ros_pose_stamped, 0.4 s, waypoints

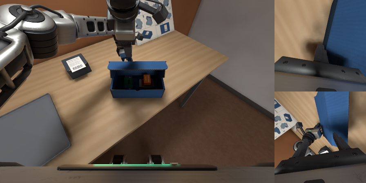R 463 29 276, 47 0 -88, -88 0 -47, 80. L 583 31 74, 0 -26 -97, -100 0 0, 0. Base. Head 0 55. Camera 112 0 477, 57 0 -82, 0 -100 0
right_pose: {position: {x: 0.4633, y: 0.0292, z: 0.2761}, orientation: {x: -0.686, y: 0.687, z: -0.171, w: 0.170}}
right_gripper: {position: 0.0804}
left_pose: {position: {x: 0.5829, y: 0.0310, z: 0.0737}, orientation: {x: 0.700, y: -0.703, z: 0.091, w: 0.091}}
left_gripper: {position: 0.0000}
base: {forward: 0.0000, left: 0.0000, turn_left: 0.000}
head: {pan: 0.001, tilt: 0.959}

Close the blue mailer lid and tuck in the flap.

right_pose: {position: {x: 0.4426, y: 0.0308, z: 0.2316}, orientation: {x: -0.689, y: 0.684, z: -0.170, w: 0.170}}
right_gripper: {position: 0.0747}
left_pose: {position: {x: 0.5788, y: 0.0339, z: 0.0737}, orientation: {x: 0.703, y: -0.700, z: 0.092, w: 0.091}}
head: {pan: 0.001, tilt: 0.957}
